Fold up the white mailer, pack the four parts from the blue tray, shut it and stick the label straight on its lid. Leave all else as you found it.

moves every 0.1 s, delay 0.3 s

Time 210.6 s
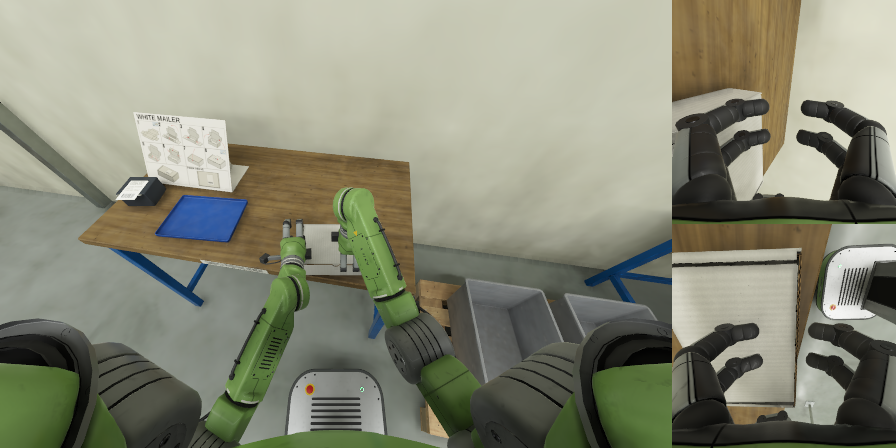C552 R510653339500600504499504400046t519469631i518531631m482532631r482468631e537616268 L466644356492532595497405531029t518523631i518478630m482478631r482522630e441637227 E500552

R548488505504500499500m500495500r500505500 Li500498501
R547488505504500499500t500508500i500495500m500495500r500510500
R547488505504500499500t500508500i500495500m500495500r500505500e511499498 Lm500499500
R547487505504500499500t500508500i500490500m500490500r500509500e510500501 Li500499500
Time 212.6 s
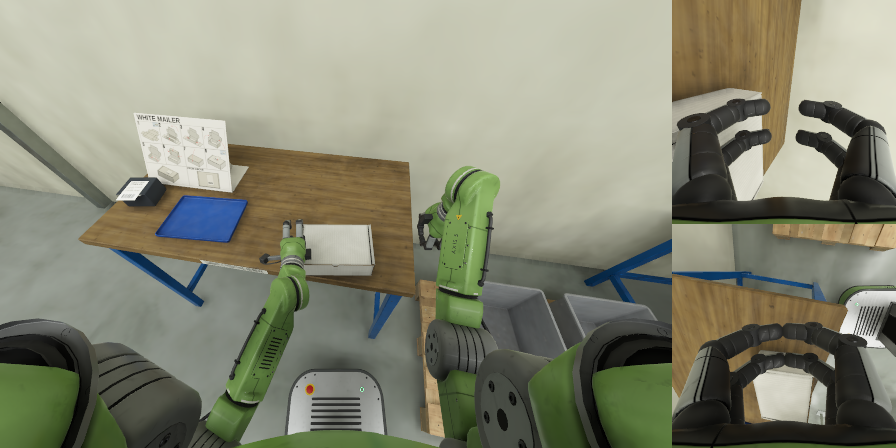C552 R565639346500598521499521402000t518492631i518505631m482506632r482494631e551613265 L466644356492532595497405531027t518521631i518479631m482479631r482521630e440638227 E500552

Rm500496497 B500503500
L500499499 B501508500
Rr500504497 B502514500
B504521500
Rt500501499 B505527500
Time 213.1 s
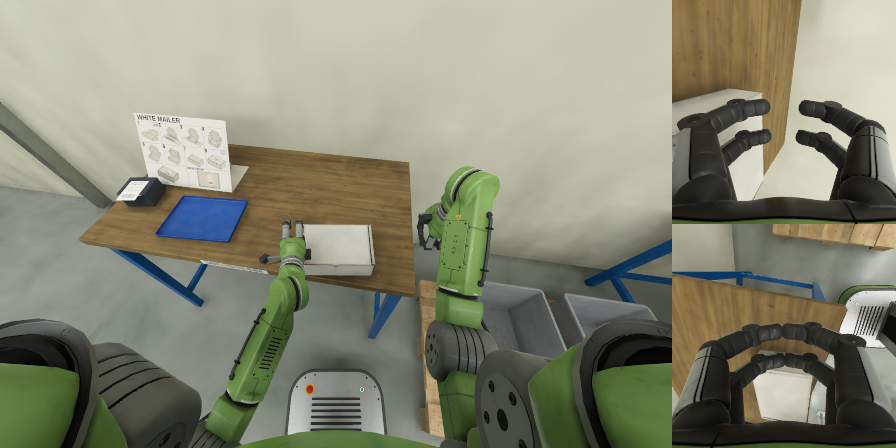C552 R565639346500598521499521402000t518493630i518505631m482506631r482494631e551613265 L465644356492532595497405532027t518521631i518479631m482479631r482521630e440638227 E500552

Rm500496498 B505533500
Ri500497498m500497498r500503498 B506538500
B507543501
B508548501
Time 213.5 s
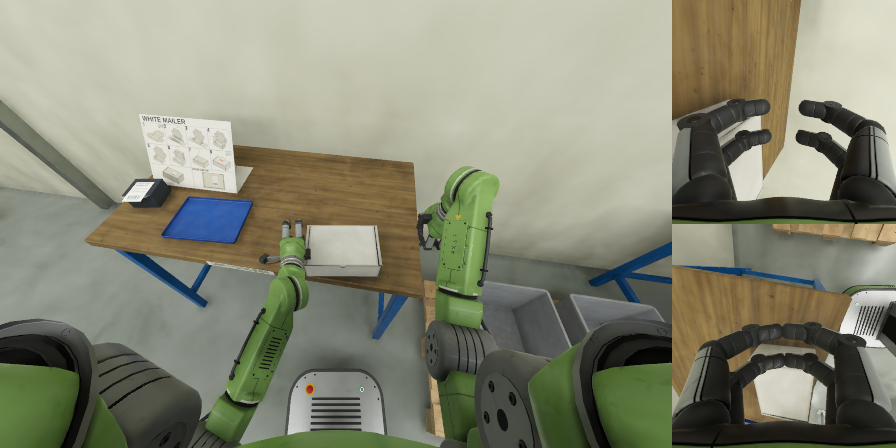C552 R565639346500598521499521402000t518492630i518505631m482506631r482494631e548613266 L465644356492532595497405531027t518521631i518479631m482479631r482521630e438638228 E500552

B508553501
Rm500497498 B509557500
Rr500503498 B510561500
B510564500
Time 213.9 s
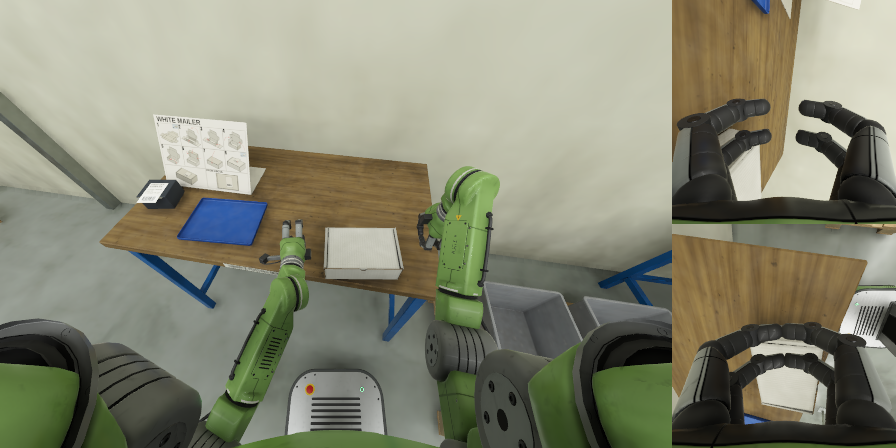C552 R565639346500598521499521402000t518492630i518505631m482506631r482494631e550613265 L465644356492532595497405531027t518521631i518479631m482479631r482521630e440638227 E500552

B511567501
Rt500501499m500498498 B511569501
Rr500502498 B511571500
B511572500
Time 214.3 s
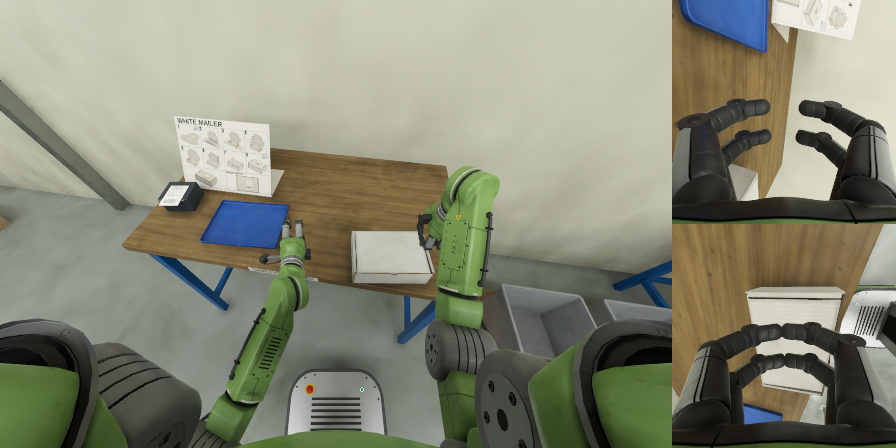C552 R565639346500598521499521402000t518492630i518505631m482506631r482494630e550613265 L465644356492532595497405531027t518521631i518479631m482479631r482521630e440638227 E500552

B512573501
B512574501
B512574500
Ri500498498 B512573500
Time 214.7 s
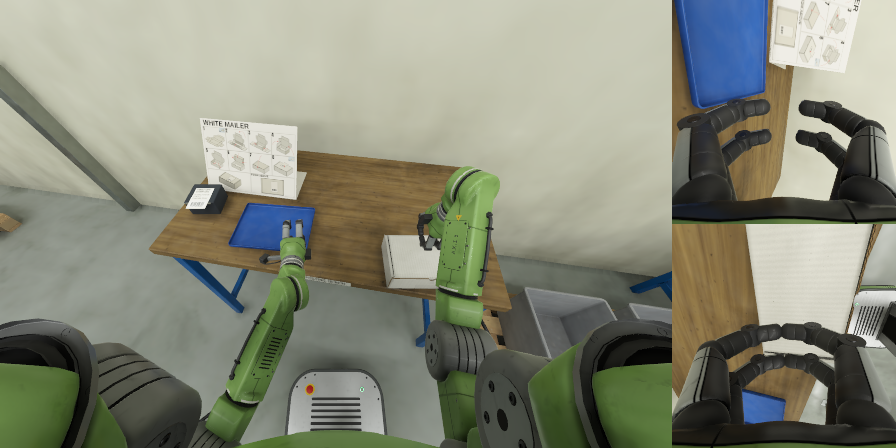C552 R565639346500598521499521402000t518492630i518505630m482507630r482494630e547613266 L466644356492532595497405531027t518521631i518479631m482479631r482521630e437638228 E500552

B511571501
Rr500502499 B511569501
B511566501
B510564500
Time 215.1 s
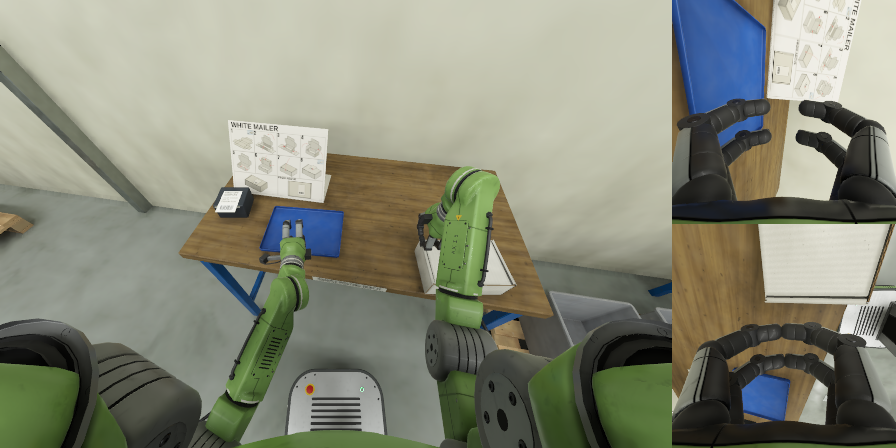C552 R565639346500598521499521402000t518492630i518505630m482507630r482494630e551613265 L466644356492532595497405532027t518521631i518479631m482479631r482521630e441638227 E500552

B509560500
B509557500
B509553501
B508548501
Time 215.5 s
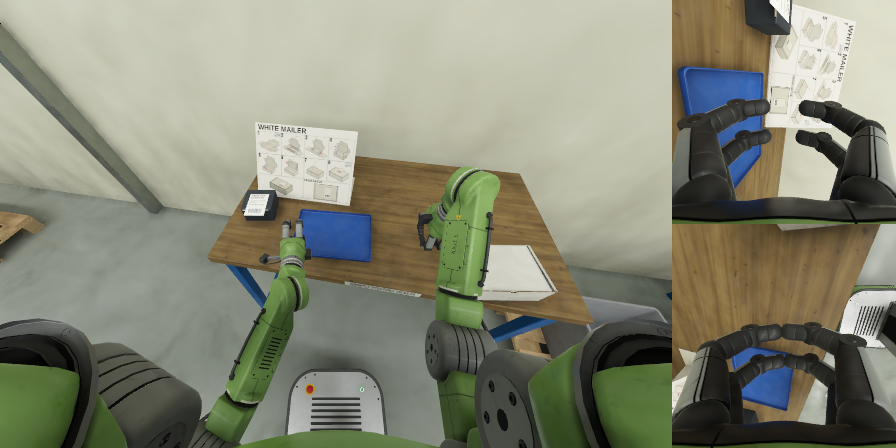C552 R565639346501598521499521402000t518492630i518505630m482507630r482494630e548613265 L466644356492532595497405532027t518521631i518479631m482479631r482521630e438638227 E500552

B507543500
B506537500
B505532500
B504526500
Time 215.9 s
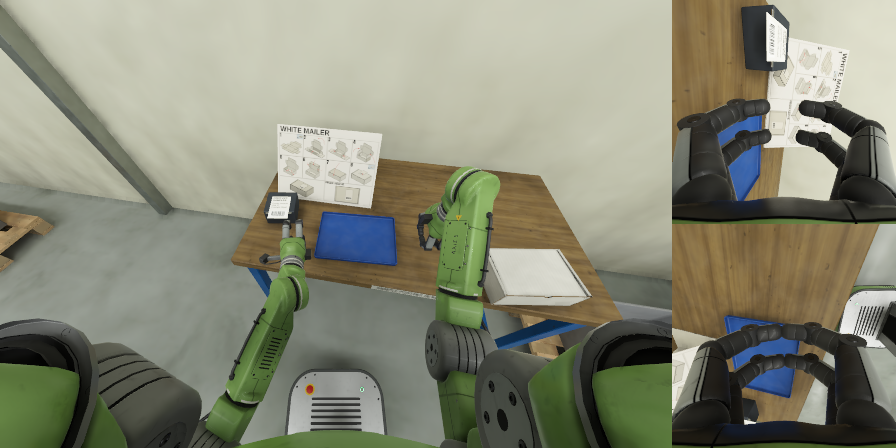C552 R566639346501598521499521402000t518492630i518505630m482507630r482494630e552613265 L466644356492532595497405532027t518521631i518479631m482479631r482521630e441638227 E500552

B503521500
B502515500
B501508500
Rm500498499
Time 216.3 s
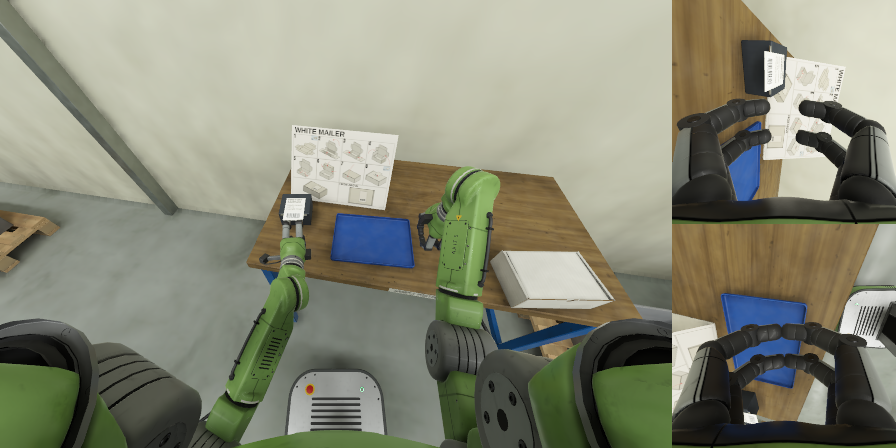C552 R566639346501598521499521402000t518492630i518505630m482507630r482494630e552613265 L466644356492532595497405532027t518521631i518479631m482479631r482521630e441638227 E500552

hold
R503500499
hold
hold
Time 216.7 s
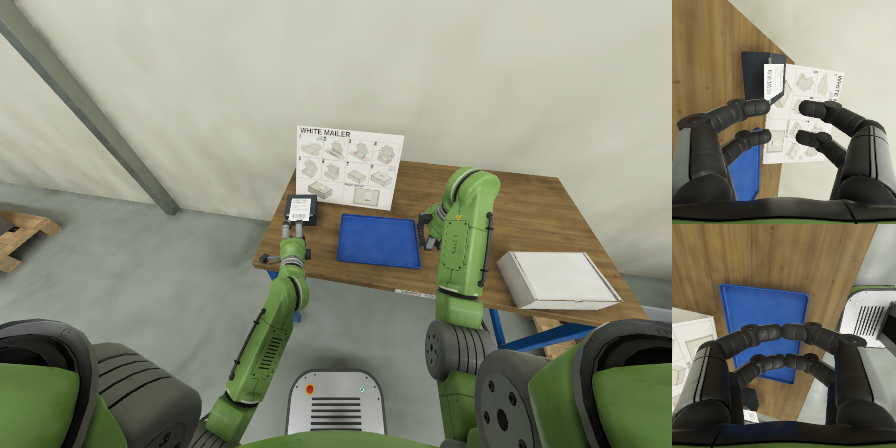C552 R566639346501598521499521402000t518492630i518505630m482507630r482494630e552613265 L466644356492532595497405532027t518521631i518479631m482479631r482521630e442638227 E500552

hold
L496514512502502500500
L494528526503504500500
L493536534504505500500
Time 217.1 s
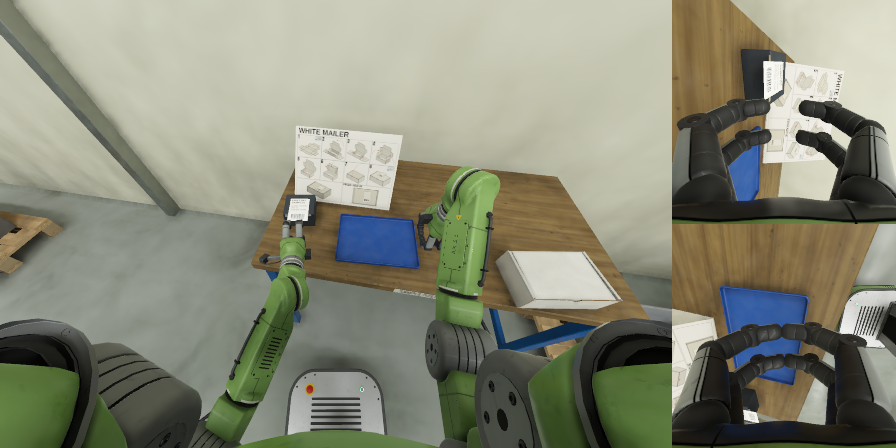C552 R565639346500598521499521402000t518492630i518505630m482507630r482494630e551613265 L465644356492532595497405531027t518521631i518479631m482479631r482521630e440638227 E500552

L493535534504505500500
L494531532504504500500
L494524530503503500500
L497514527502502500500
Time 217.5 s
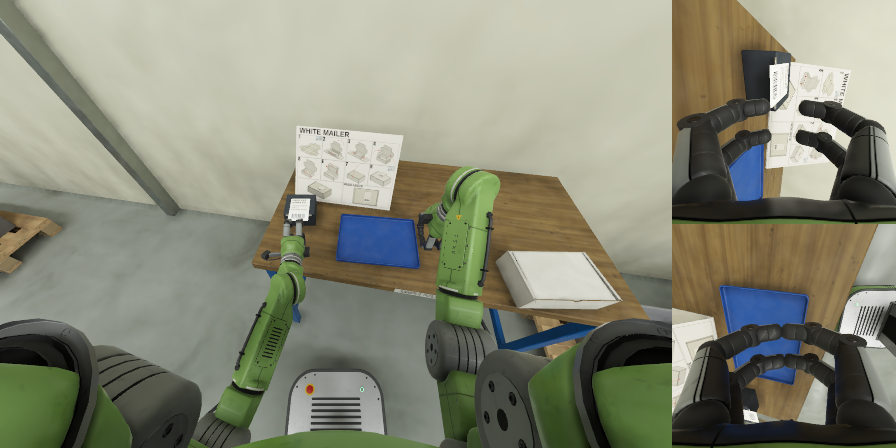C552 R565639346500598521499521402000t518492630i518505630m482507630r482494630e551613266 L464653365496528596499404528027t518521631i518479631m482479631r482521630e444640232 E500552

L499505524
L500501521
L500499519
L500499512
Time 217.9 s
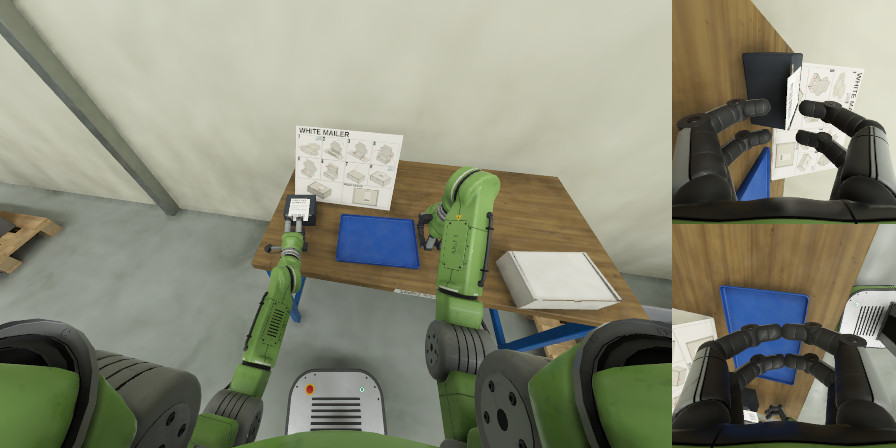C552 R565639346500598521499521402000t518492630i518505630m482507630r482494630e551613265 L462663378500524597500403524027t518521631i518479631m482479631r482521630e447643241 E500552

hold
hold
Rr500501499 Lt500497500i500503500m500503500r500498500
Rm500499499 Lt500494500i500505500m500505500r500496500
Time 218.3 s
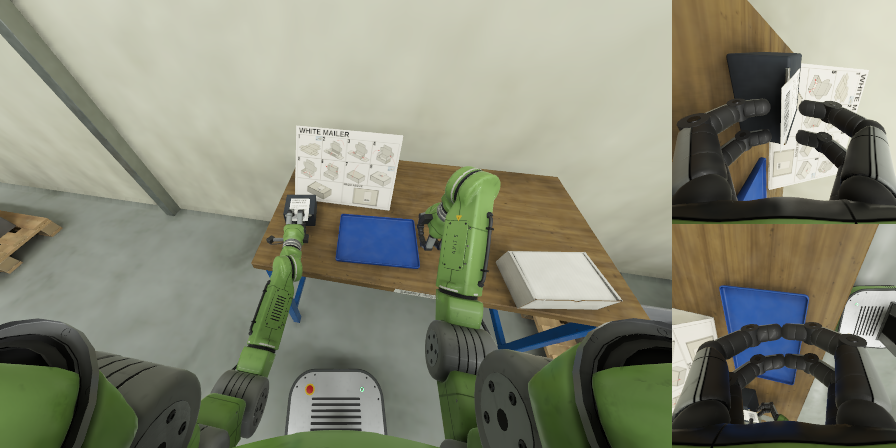C552 R565639346500598521499521402000t518492630i518505630m482507630r482494630e551613265 L462664386501524597500403524027t518521631i518479631m482479631r482521630e448642249 E500552

Li500505500m500505500r500496501
Rr500502499 Li500505500m500505500r500496501
Rm500498499 Lt500498500i500505500m500505500r500495500
Lt500498500i500505500m500505500r500495500
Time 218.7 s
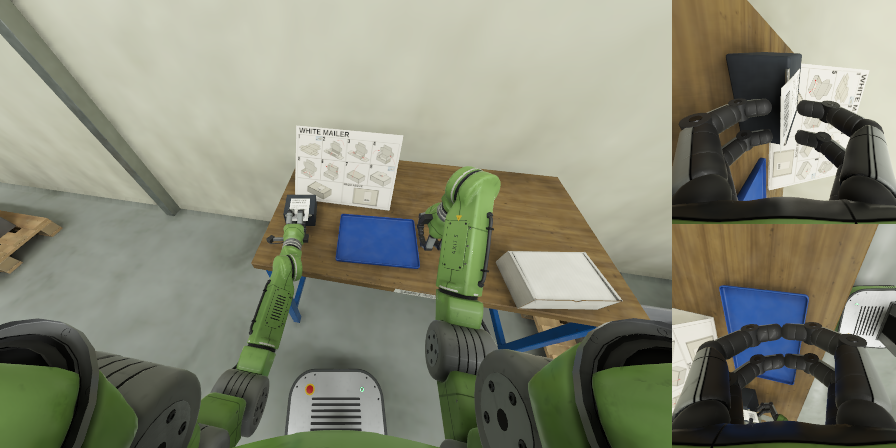C552 R565639346500598521499521402000t518492630i518505630m482507630r482493630e551613265 L462664386500524597500403524022t518519631i518481631m482481631r482520630e449642249 E500552

Lt500497500i500505500m500505500r500495500
Lt500496500i500505500m500505500r500495500
Lt500496500i500505500m500505500r500495500
Lt500496500i500505500m500505500r500495500
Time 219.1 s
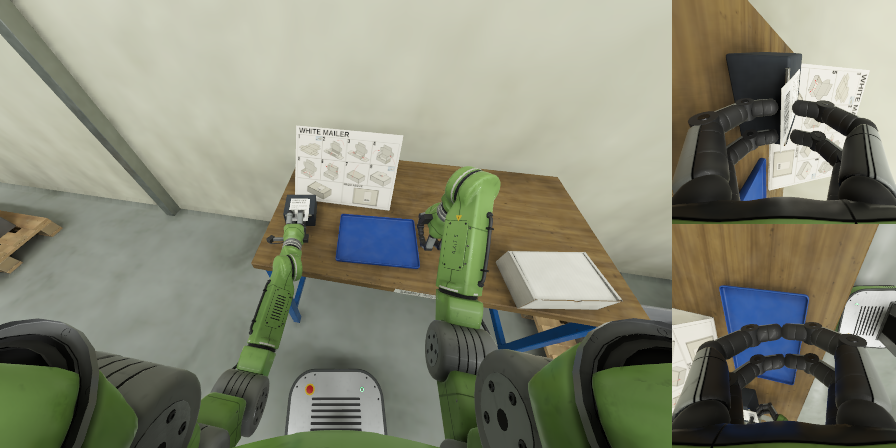C552 R565639346500598521499521402000t518492630i518505630m482507630r482493630e551613265 L462664386500524597500403524011t518514631i518488631m482488631r482514631e448642249 E500552

Lt500496500i500505500m500505500r500495500
Lt500496500r500495500
Lt500500499i500501499m500501499r500498499
Rr500503499 Lt500494495i500510493m500510493r500489492
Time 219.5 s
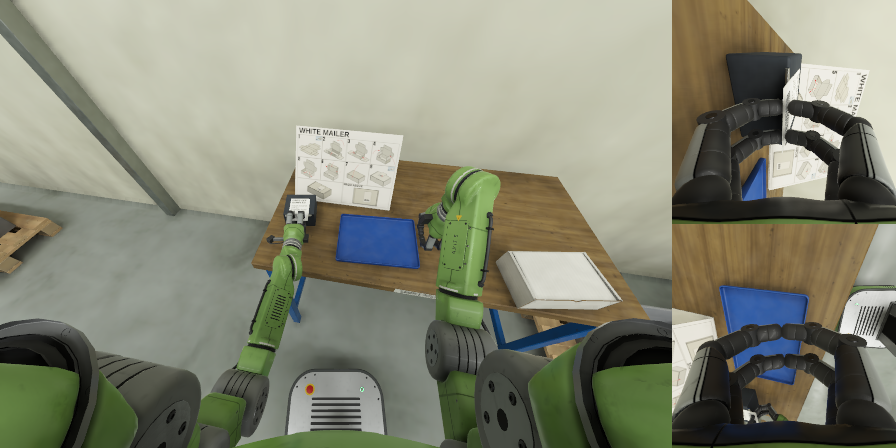C552 R565639346500598521499521402000t518492630i518505630m482507630r482493630e551613265 L462664386500524597500403524002t518510631i518493631m482493631r482509631e448642249 E500552

Lt500488491i500519486m500519485r500481485
Lt500484488i500524480m500524480r500475479
Rm500497499 Lt500485489i500522482m500522482
Rr500502499
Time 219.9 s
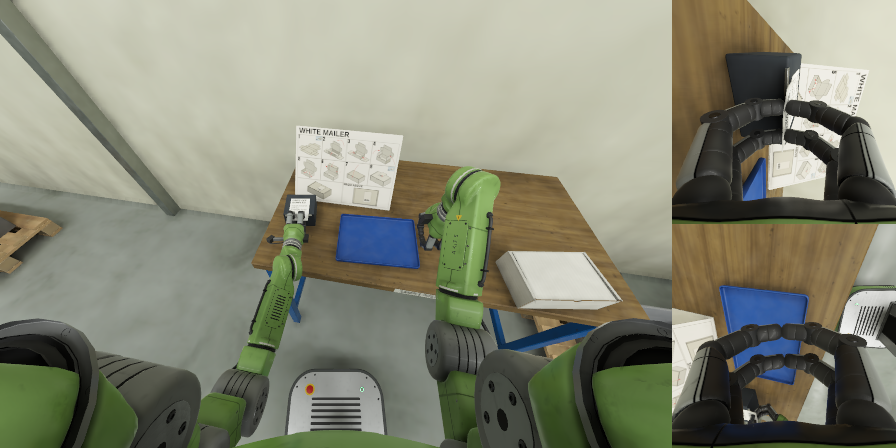C552 R565639346500598521499521402000t518492630i518505630m482507630r482494630e551613265 L462663386501524597500403524000t518508630i518495630m482495630r482508631e449642249 E500552

L500497498
L500490498
Rm500498499 L500481500
L500473503
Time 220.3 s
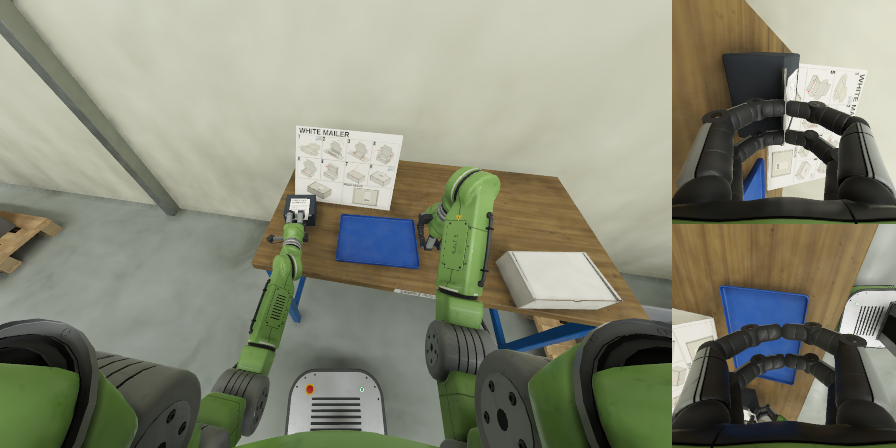C552 R565639346500598521499521402000t518492630i518505630m482507630r482494630e551613265 L462663386500524597500403524000t518507630i518496630m482496630r482508631e448642250 E500552

L500467508
L500464513
L500462517
L499463519
